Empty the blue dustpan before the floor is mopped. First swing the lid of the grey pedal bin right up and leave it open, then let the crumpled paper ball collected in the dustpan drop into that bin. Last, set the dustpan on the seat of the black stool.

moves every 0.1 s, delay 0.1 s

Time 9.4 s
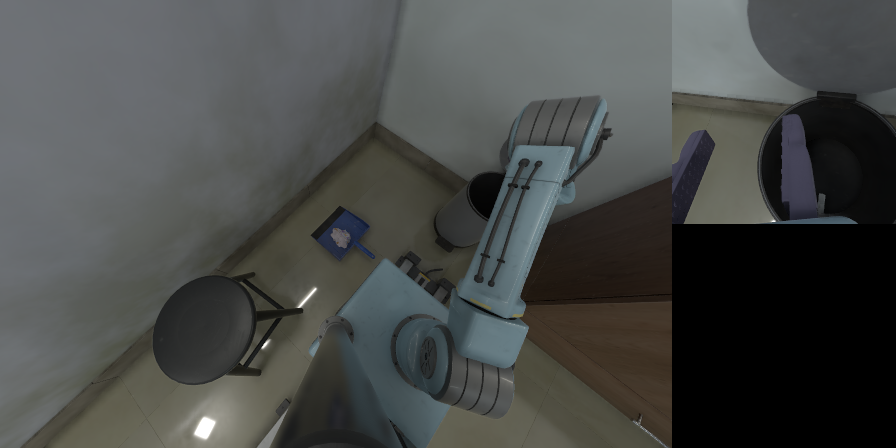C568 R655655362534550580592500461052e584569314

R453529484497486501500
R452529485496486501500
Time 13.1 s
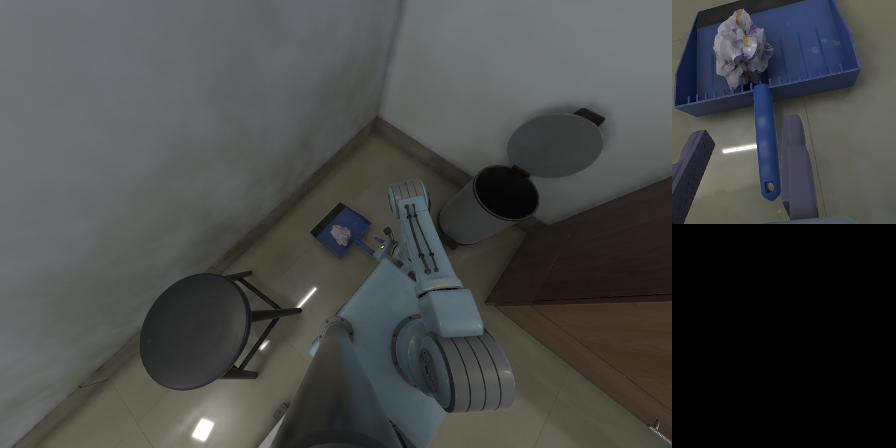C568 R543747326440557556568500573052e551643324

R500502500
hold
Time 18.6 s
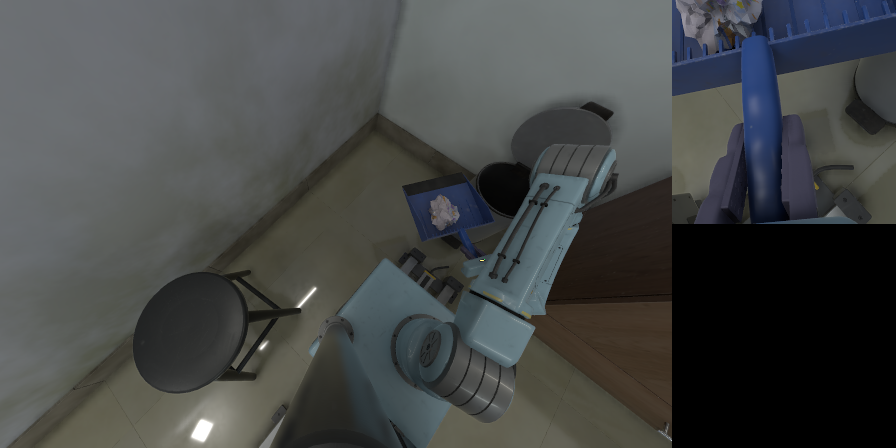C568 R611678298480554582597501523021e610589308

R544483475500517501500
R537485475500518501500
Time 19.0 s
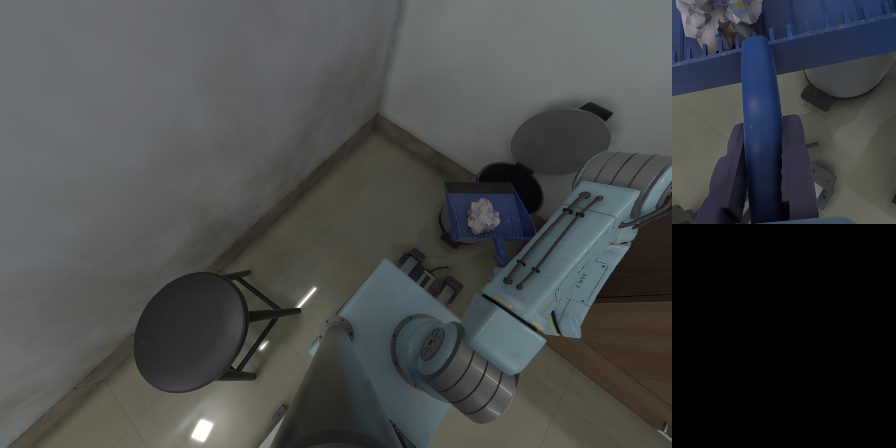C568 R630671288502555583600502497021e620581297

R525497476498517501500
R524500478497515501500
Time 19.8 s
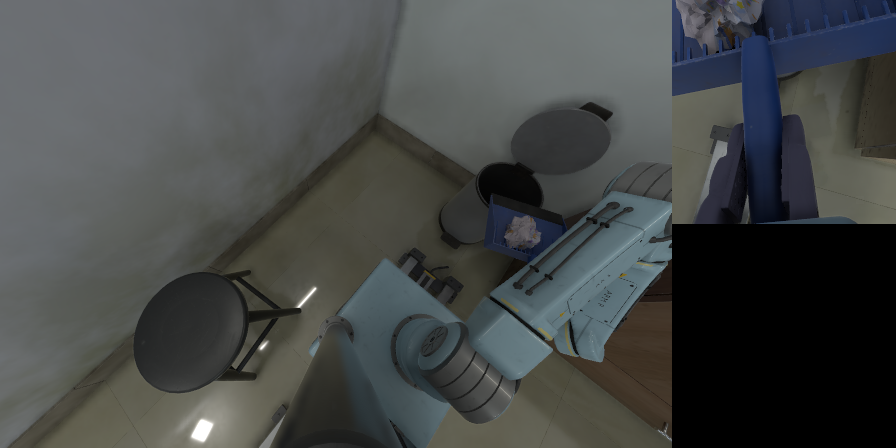C568 R646670274526562574594502465021e625578290

hold
R501491501498500500500
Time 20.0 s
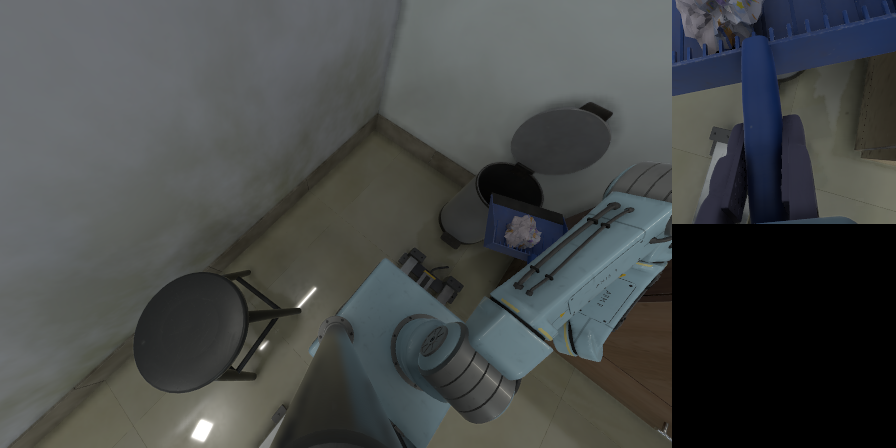C568 R646670274527562574594501465021e625578290

R502482504494500502500
R503474508491500503500
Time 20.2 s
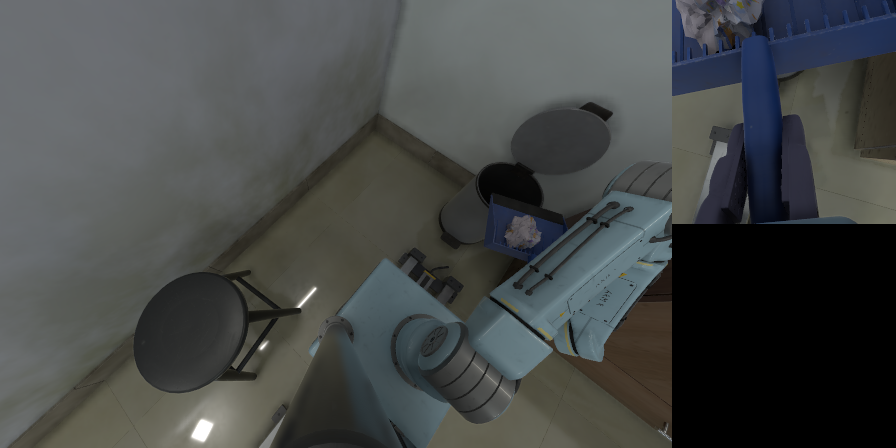C568 R646669274527563573594501465021e623577291

R505469511488500504500
R506464514486500505500
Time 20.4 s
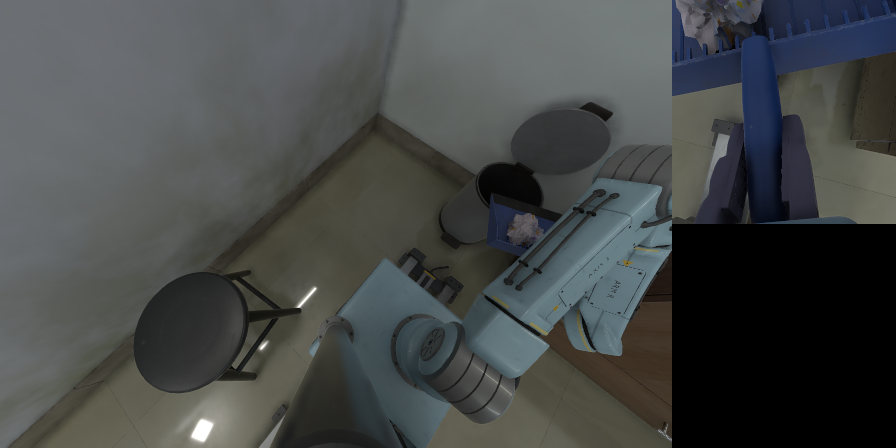C568 R647664276525570567594501465021e615572296

R507463517486500505500
R508463520486500504500
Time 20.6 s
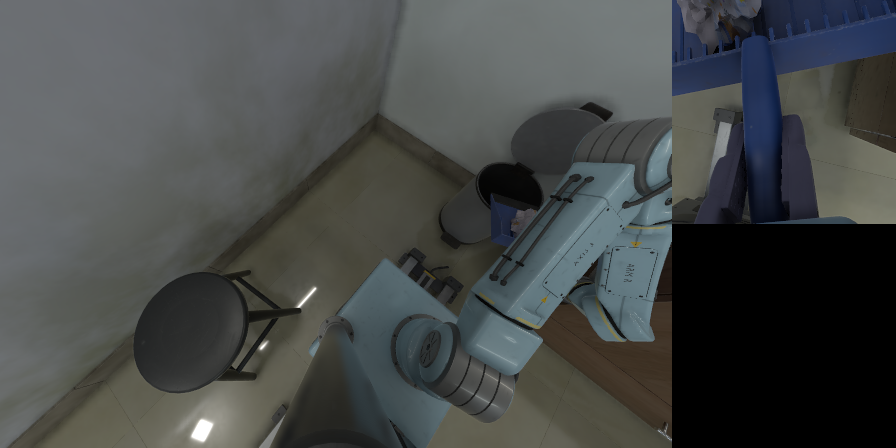C568 R648657278521578558594501465021e603566302

R509465522486500505500e455491516
R509465524485500505500e461496513
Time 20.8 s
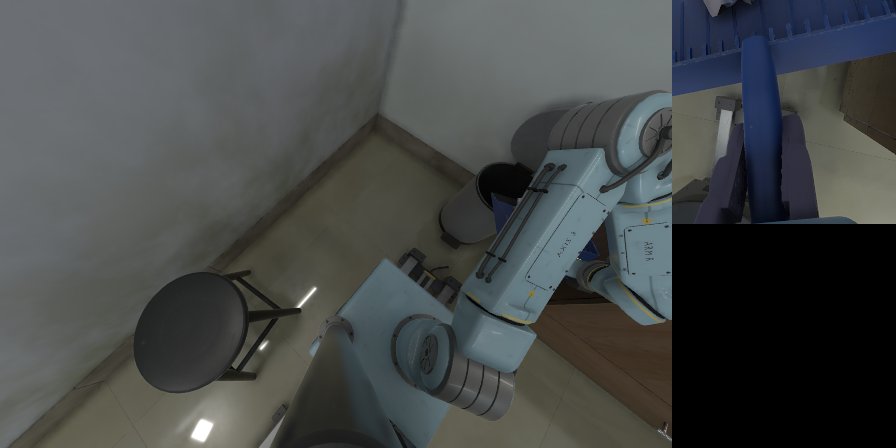C568 R650649282518586548594500465021e591562306

R509466526485500505500
R509467528486500505500
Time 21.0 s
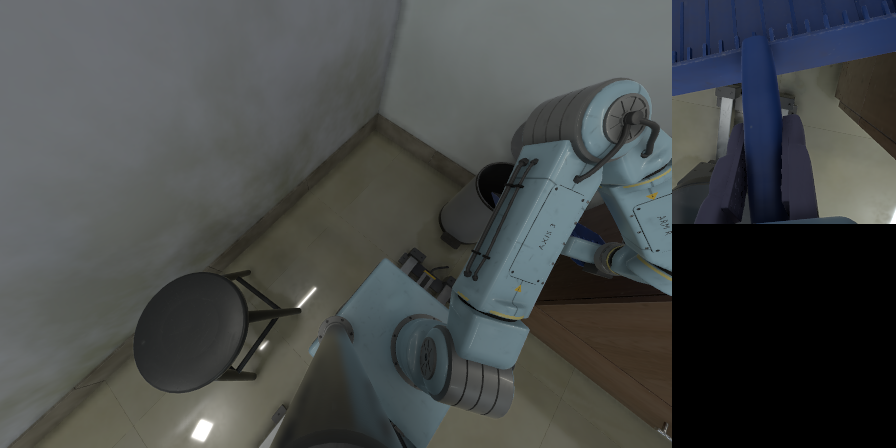C568 R651641287514592537594500465021e583561310

R510469529486500506500
R510474527487500505500
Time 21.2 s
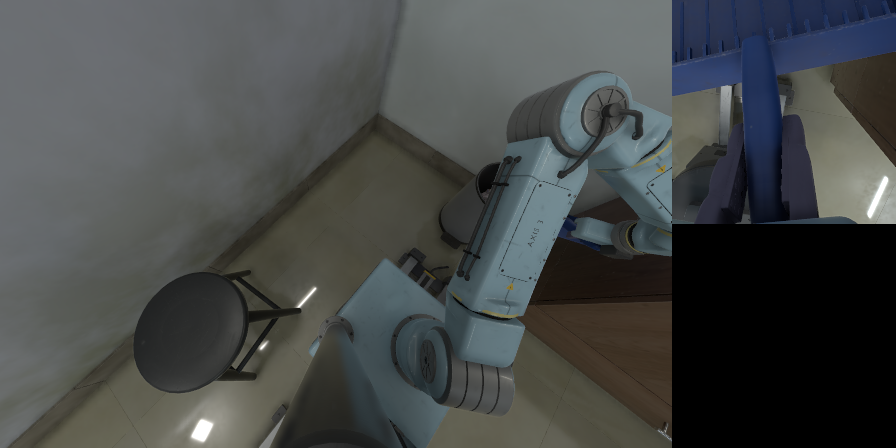C568 R654634293510596525594499465021e577560311

R509478525488501504500e500506504
R507485520491501503500e502507504
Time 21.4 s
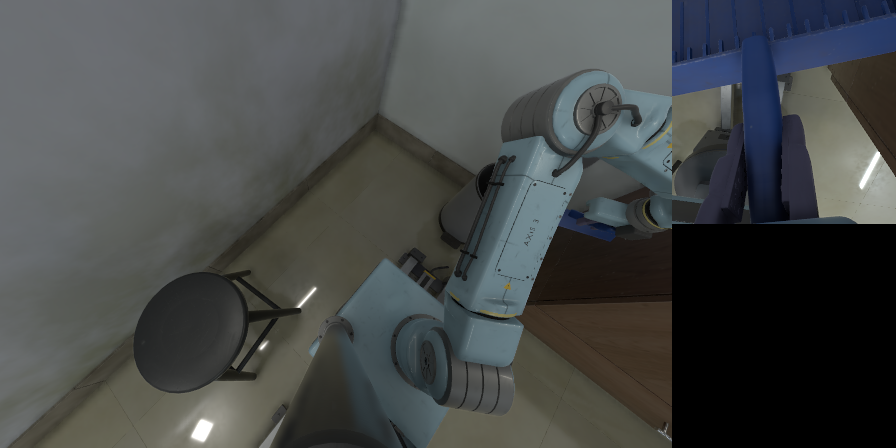C568 R656628299506599514594500465021e576560311

R505491514495500502500e504504501
R502495507498500501500e503500499
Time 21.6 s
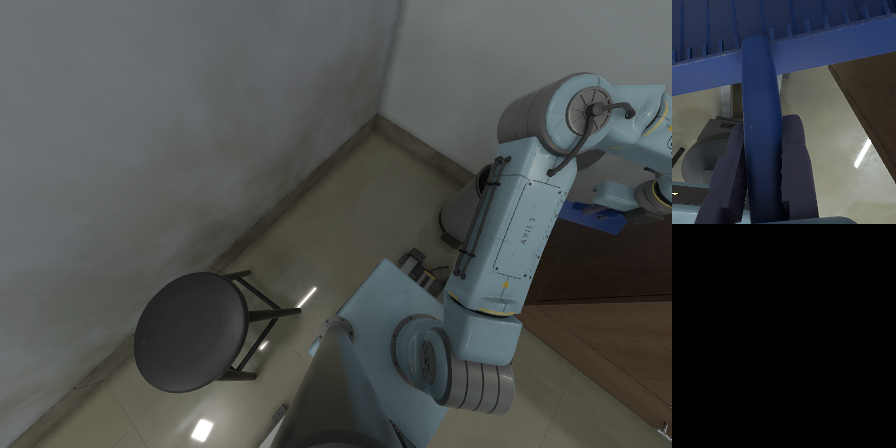C569 R657625304503600505593499464021e576562312

Re501499499
R500499500
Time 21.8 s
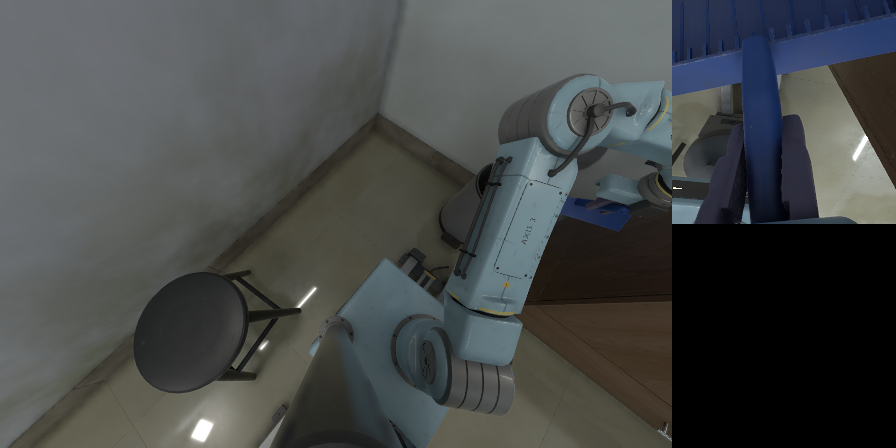C568 R658624305502600503593499464021e577563312

hold
hold
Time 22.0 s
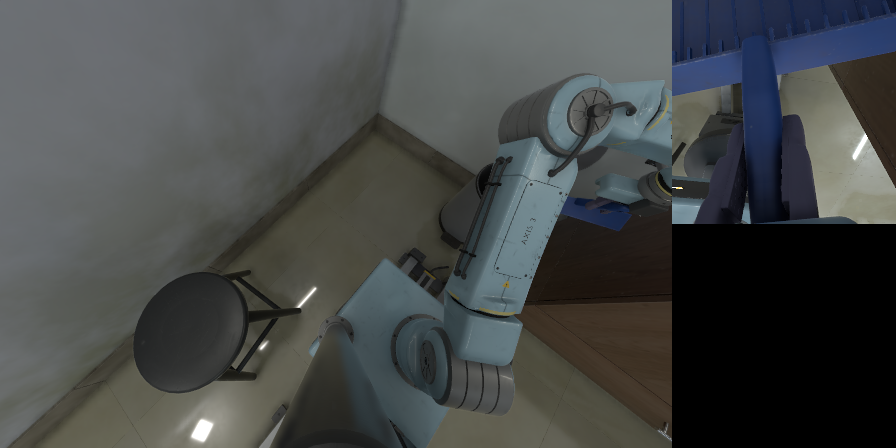C568 R658623306502600503593499464021e577562312

hold
hold
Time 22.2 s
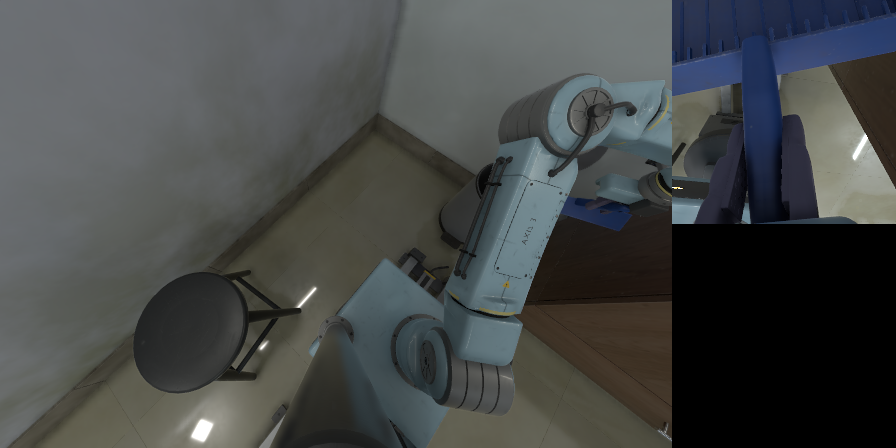C568 R658623305502600503593499464021e577562312

hold
hold
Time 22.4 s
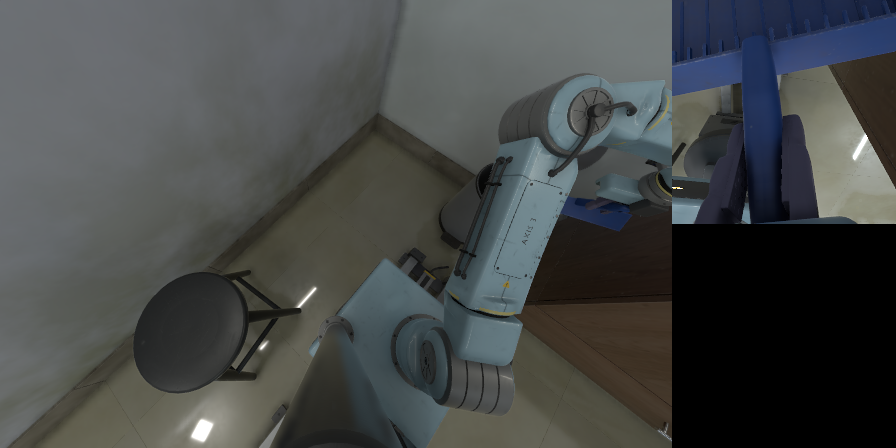C568 R658623305502600503593499464021e577562312

hold
hold
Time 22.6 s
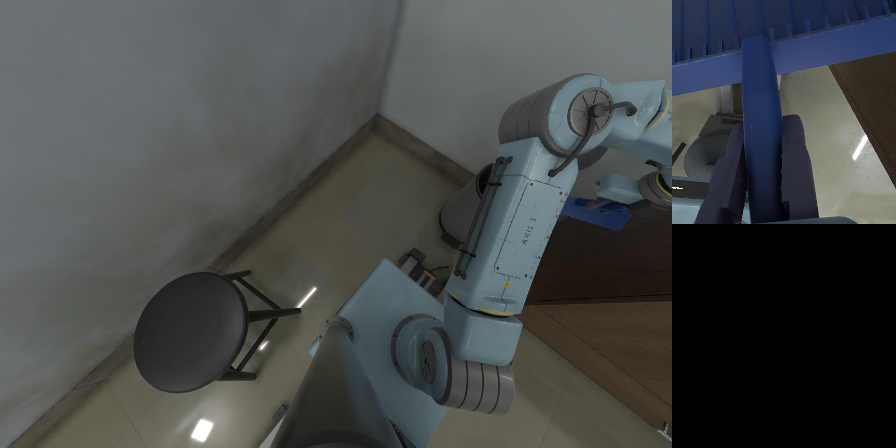C568 R658623305502600503593499464021e577562312

hold
Re501493496
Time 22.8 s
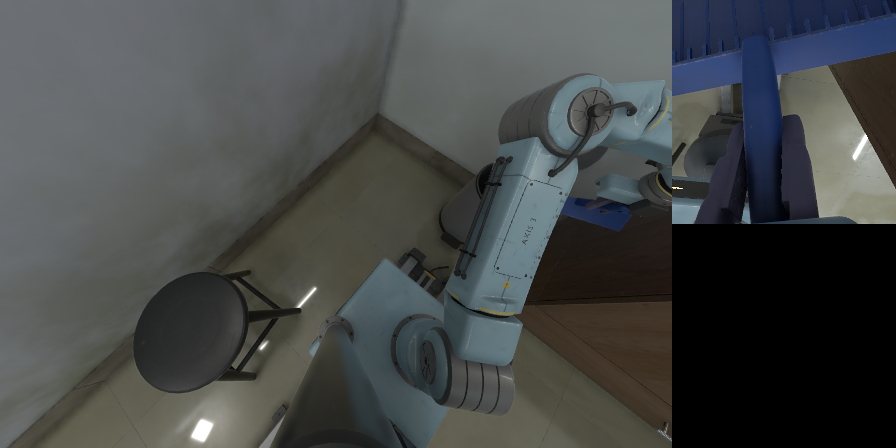C568 R658623305502600503593499464021e577562312

Re503484489
Re504478485
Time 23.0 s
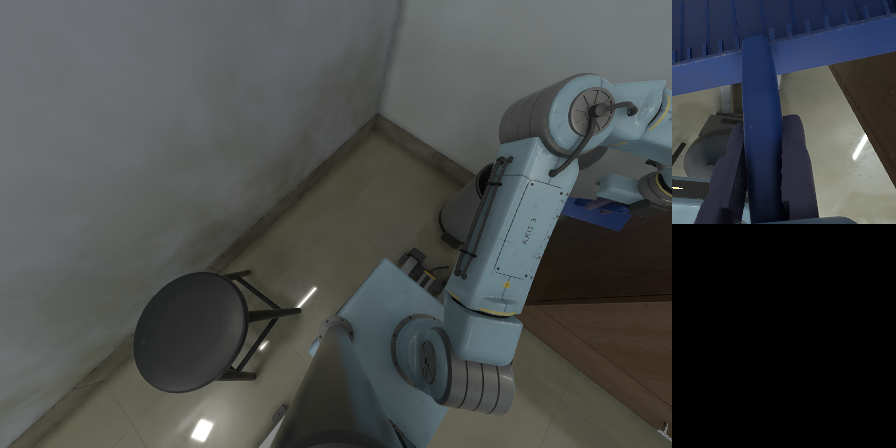C569 R658624305502600503593499464021e577562312

Re505473480
Re506474480
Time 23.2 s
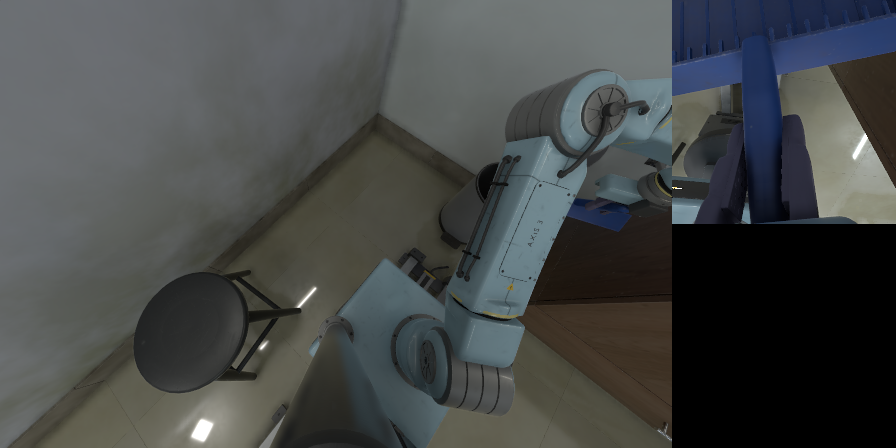C569 R658624305502600502593499464021e577558309

Re506478481
R500499500501500501500e507479480
